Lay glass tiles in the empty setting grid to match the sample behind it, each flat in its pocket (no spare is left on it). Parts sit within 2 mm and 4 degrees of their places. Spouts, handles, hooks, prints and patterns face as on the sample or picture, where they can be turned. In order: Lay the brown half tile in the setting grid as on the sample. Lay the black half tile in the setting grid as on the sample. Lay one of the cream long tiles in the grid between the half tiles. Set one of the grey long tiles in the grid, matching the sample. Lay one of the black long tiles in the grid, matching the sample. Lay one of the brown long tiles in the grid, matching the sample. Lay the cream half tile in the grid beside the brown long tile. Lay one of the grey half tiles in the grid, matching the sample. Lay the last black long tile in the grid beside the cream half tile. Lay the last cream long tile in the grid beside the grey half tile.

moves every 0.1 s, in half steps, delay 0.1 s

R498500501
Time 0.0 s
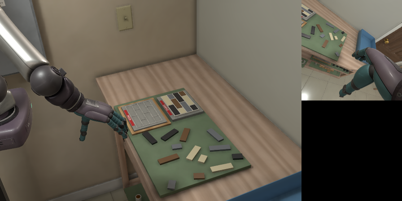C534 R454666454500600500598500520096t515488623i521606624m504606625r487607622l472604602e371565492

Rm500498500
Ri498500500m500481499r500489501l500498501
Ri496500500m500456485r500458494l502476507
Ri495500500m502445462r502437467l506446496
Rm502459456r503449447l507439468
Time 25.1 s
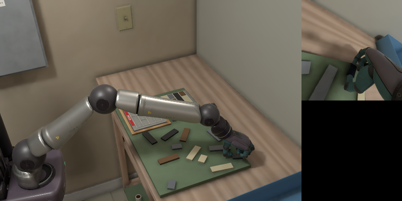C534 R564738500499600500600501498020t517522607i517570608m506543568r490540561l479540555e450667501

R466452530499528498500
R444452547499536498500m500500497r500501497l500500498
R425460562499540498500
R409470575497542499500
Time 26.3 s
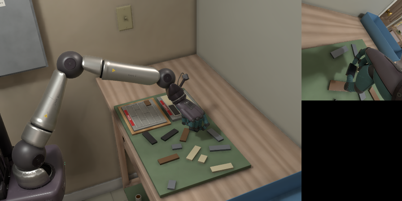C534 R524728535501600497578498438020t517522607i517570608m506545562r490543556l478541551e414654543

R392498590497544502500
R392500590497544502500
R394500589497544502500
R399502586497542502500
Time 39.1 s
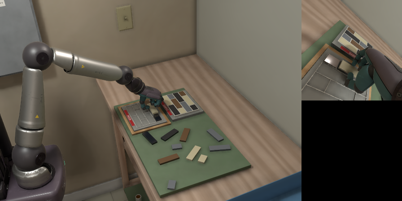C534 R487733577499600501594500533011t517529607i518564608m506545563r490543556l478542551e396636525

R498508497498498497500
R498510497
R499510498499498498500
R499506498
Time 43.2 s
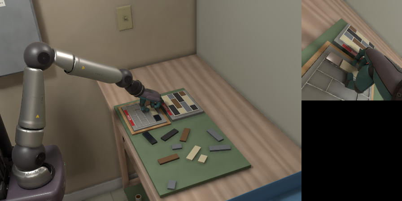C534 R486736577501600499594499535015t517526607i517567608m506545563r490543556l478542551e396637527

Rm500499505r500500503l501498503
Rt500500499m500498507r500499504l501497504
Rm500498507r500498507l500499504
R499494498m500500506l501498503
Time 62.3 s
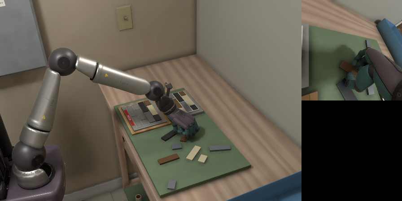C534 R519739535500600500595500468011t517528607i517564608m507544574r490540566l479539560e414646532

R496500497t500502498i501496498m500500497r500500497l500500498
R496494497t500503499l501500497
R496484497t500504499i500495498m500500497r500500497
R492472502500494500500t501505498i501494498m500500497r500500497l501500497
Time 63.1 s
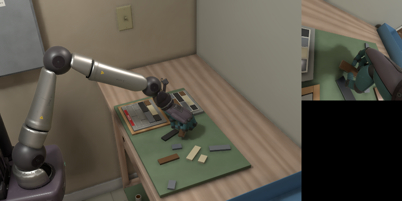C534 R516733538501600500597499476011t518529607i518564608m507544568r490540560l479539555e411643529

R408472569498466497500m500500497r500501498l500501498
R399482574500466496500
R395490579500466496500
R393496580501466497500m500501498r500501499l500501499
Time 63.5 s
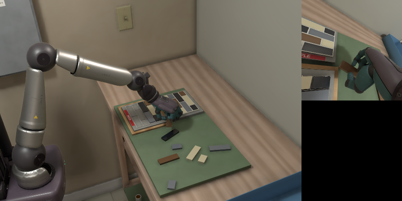C534 R502729549503600500600497494011t517529607i518564608m507544564r490541558l479540553e399637525

R392498581501466497500
R395500579501466497500
R399502574501466497500r499501499l500501499
R411508566501466497500
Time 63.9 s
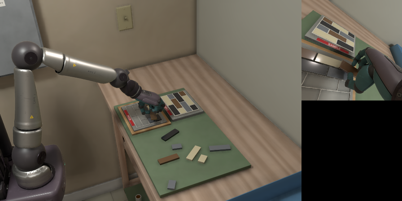C534 R486729562506600501599494513011t517528607i518564608m507545563r490542557l478541552e389633521

R426514552501468497500
R447518536501472497500
R468520520501478497500
R483516510
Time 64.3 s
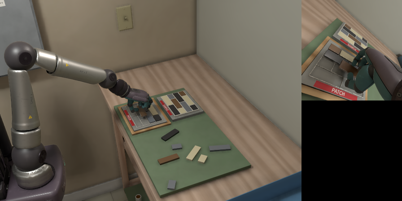C534 R474731571507600502595493531011t517528607i518564608m507545563r490543556l478541551e384632518

R491510505502492499500
hold
hold
hold
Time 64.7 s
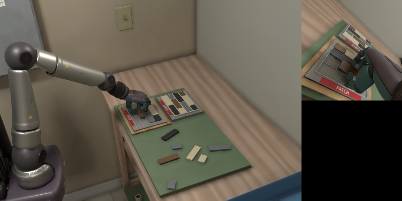C534 R473733572508600503594492534011t517528607i518564608m507545563r490543556l478541551e385632518

hold
R500502496
R500506496499500498500
R500508496
R498508497
R497506499
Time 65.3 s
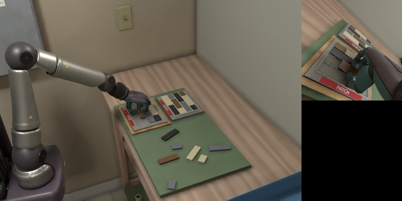C534 R473734572508600502594492534011t517528607i518564608m507545563r490543556l478541551e385632519

R497504499
R497504499
R499504498
R498504497
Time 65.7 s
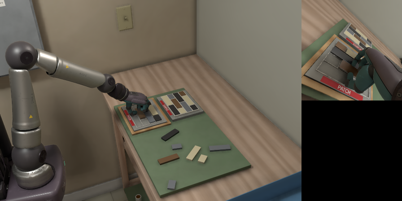C534 R473735572508600502594492534011t517528607i518564608m507545563r490543556l478541551e385633520

hold
hold
hold
R499498498t500505498i501494497
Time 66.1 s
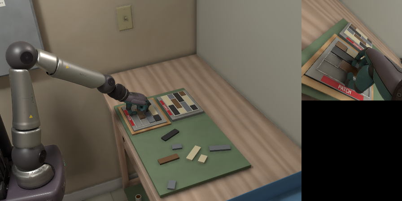C534 R473735572508600502594491534011t517528607i518564608m507545563r490543556l478541551e385633520

Rt500502499i500498499
R499494498t500499500i500501500
R503490496500498500500t500496501i500503500
R508482486500492500500t499494500i499506500
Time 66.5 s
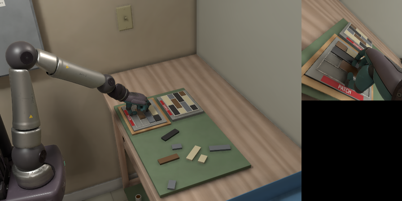C534 R473735572508600502594492534012t517528607i518564608m507545563r490543556l478541551e385633520

R518478474499486503500t499491500i499510500m500499505r500500503l500499501
R533478457499480503500t499494499m500498507r500499504l501498505
R547480440499478503500m500499508r500498507l501499504e544490439
R557484425499476503500i500501499m500500506r500499504e547494440
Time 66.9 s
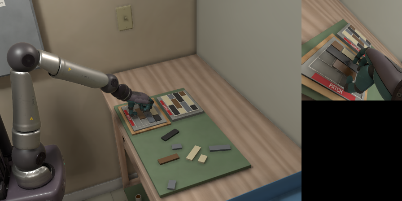C534 R478732566506600502590493543025t516519607i516574608m507543569r490541560l478540555e390631512

R565488416500476500500m500500504r500501503l500500502e549498443
R572490407500476500500m500500503r500500502e552502446
R579492399500474500500r500500502l500500502e559506445
R583494394501474502500e566512441
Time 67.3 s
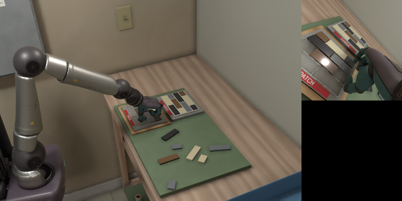C534 R488731553505600502584495554025t516519606i517574607m507543574r490541564l478540557e398631503

R586496391499472503500r500500502l500500502e571516438
R587496388498472501500
R587498388498472501500r500499501l501500501
R587498388500472500500
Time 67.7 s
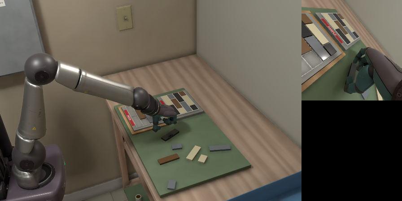C534 R500731538503600502576496565025t516519606i517574607m507544574r490541566l478540559e407633496

R587498388501472502500l501499501
R587498388499472503500
R585498389498474501500
R582502393498474501500
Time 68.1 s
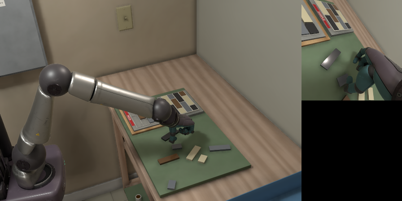C534 R515730520502600502565497576025t516519606i517574607m507544574r490540566l479539560e419638487

R578504397498474501500
R570512408497474502500
R557520425497474502500
R540528444498476501500
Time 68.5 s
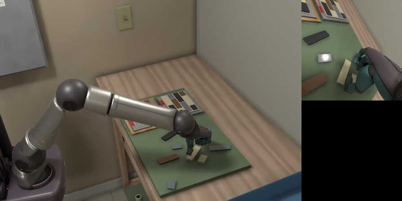C534 R527732505501600501553499585025t516519606i517574607m507544574r490540566l479539560e431647479

R525528466498482501500
R513524482
R505514493500494500500
hold
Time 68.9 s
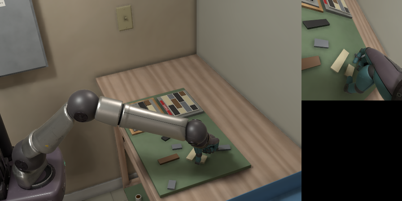C534 R531736499500600500545500589025t516519606i517574607m507544574r490540566l479539560e439655475

hold
hold
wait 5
R497504504497502499500
R497510504
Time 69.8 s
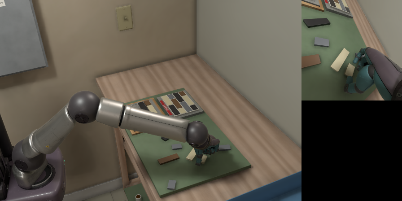C534 R532736499500600501544500590025t516519606i517574607m507544574r490540566l479539560e439656475

R497514504
R498514501499502498500
R498510501
hold
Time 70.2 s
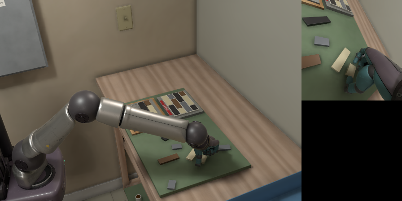C534 R532739499500600499545501589025t516519606i517574607m507544574r490540566l479539560e440656475

hold
hold
Rt500505500i500495500
hold
Ri501495500
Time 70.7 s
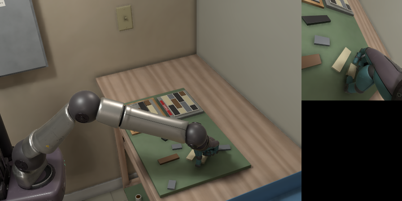C534 R532739499501600499545500589022t516521606i517572607m507544574r490540566l479539560e439656475

Rt500498500i500499500
Rt500500499i500498499m500500499r500500499l500500499
Rt500502499i500497499m500500497r500500497l500500498
Rt500502499l501500497
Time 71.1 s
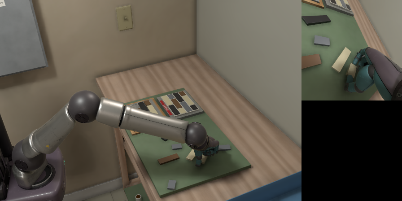C534 R532739499501600499545500589021t516521606i517570607m507544574r490540565l479539559e439656475

R497490499t501504499i501495499m500500497r500500497
R497480502500498500500i501494499m500500497r500500497l501501497
R488466511500490500500t500505499i501493498m500500497
R476454523502480499500t500506498i501492497m500500497r500500497l500500498
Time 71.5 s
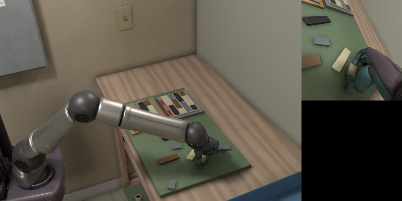C534 R532738499501600499545500589020t517522607i517570608m507544570r490540562l479539556e439656476

R456452545501472497500m500500497r500501497l500500498
R436456565501466497500
R417466585502464499500m500500497r500501498l500501498
R403478597503464498500
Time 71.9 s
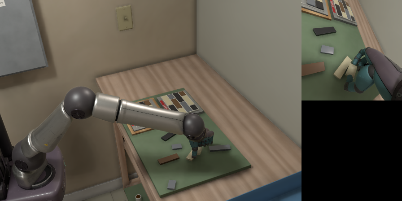C534 R525731507502600500531499595020t517522607i517570608m507544566r490541559l479540553e434650477

R396486606503464498500m500501498r500501498l500501498
R394494609503464498500e456462531
R394496609502464499500
R394498609503464498500m500501499r499501499l500501499
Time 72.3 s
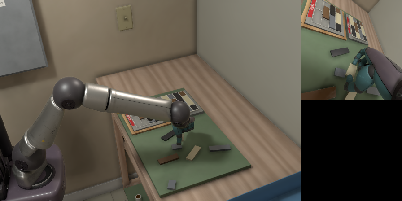C534 R509729524503600502511498599020t517522607i517570608m507545564r490542557l478541551e426644482

R394498609504464500500
R393500608504464500500
R397502603503464501500
R405504596502464499500
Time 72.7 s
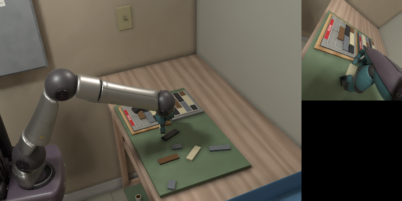C534 R492729542503600504491496600021t517522607i517570608m507545563r490542556l478542551e421640486

R421510580503466498500
R440516561504468500500
R458520539503474501500
R475518521503480501500
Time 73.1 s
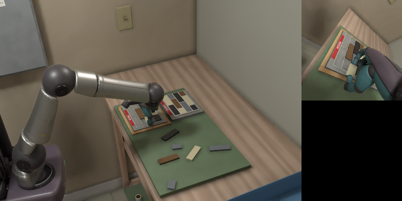C534 R480731555502600506473495596021t517522607i517570608m507545563r490542556l478542551e422640488

R487512510
hold
hold
hold
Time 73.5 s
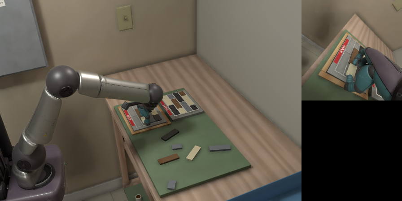C534 R478733557502600507467494594021t517522607i517570608m507545563r490542556l478542551e423641489

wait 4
R500498496
Rt499506498r500501500
hold
hold
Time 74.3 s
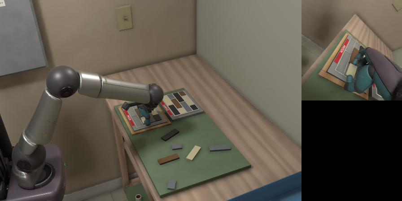C534 R478733556502600507467494594021t517522607i517570608m507545563r490543556l478542551e423641489

hold
R498500501497500504500
R498500501495498507500
R499500503493498516500
